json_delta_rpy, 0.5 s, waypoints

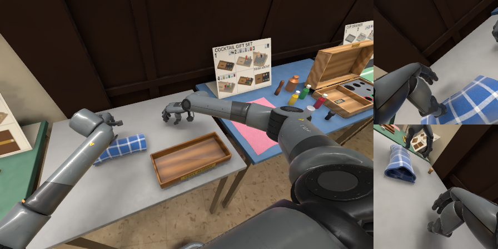R 684 -193 39, 14 14 -98, 68 70 20, 31, tips 17 23 124, 26 70 124, 6 70 124, -15 70 121. L 675 87 101, 9 -1 -100, -99 8 -9, 64, tips 17 -7 124, 27 -87 125, 6 -88 125, -16 -87 121. Base. Camera 122 -32 646, 61 -27 -74, -41 -91 0

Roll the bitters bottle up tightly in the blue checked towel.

{"right": {"position": {"x": -0.1, "y": 0.0, "z": -0.1}, "rotation": {"roll": 0.0, "pitch": 0.1, "yaw": -0.2}, "thumb": {"thumb_x": -0.2, "thumb_y": -0.7, "thumb_z": -0.1}, "index": {"index_x": 0.3, "index_y": 0.7, "index_z": -0.4}, "middle": {"middle_x": 0.0, "middle_y": -0.2, "middle_z": -0.3}, "ring": {"ring_x": -0.5, "ring_y": 0.1, "ring_z": 0.1}}, "left": {"position": {"x": -14.7, "y": 1.0, "z": -1.8}, "rotation": {"roll": -0.2, "pitch": -2.8, "yaw": 0.5}, "grip": 0.76, "thumb": {"thumb_x": 0.0, "thumb_y": 5.0, "thumb_z": 0.0}, "index": {"index_x": 0.0, "index_y": -5.0, "index_z": 0.0}, "middle": {"middle_x": 0.0, "middle_y": -5.0, "middle_z": 0.0}, "ring": {"ring_x": 0.0, "ring_y": -5.0, "ring_z": 0.0}}}
